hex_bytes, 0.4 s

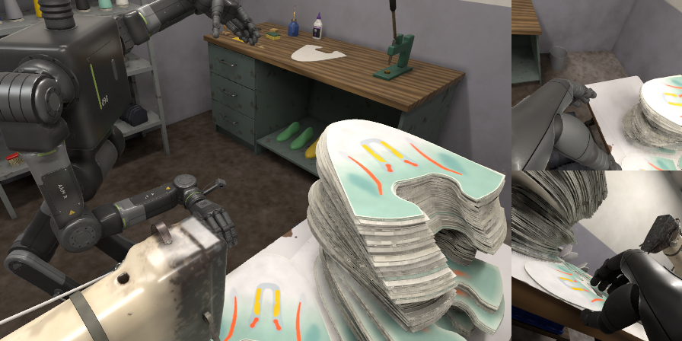R -64 688 650, 45 62 -64, 35 -79 -51, 35, tips 15 20 125, 21 70 125, 4 70 125, -12 71 122, -27 72 109. L -45 235 916, 34 62 -71, -83 -17 -54, 96, tips 15 12 123, 21 -106 124, 4 -106 125, -13 -107 122, -28 -104 102. Camera 735, 0 58 82, 100 -1 0

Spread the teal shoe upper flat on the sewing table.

8038EF4F0800800800ACD7F880F7FD8008008008008008008008008008008008007FE8037FC800800800000800800800800800800800800800800800800800800800
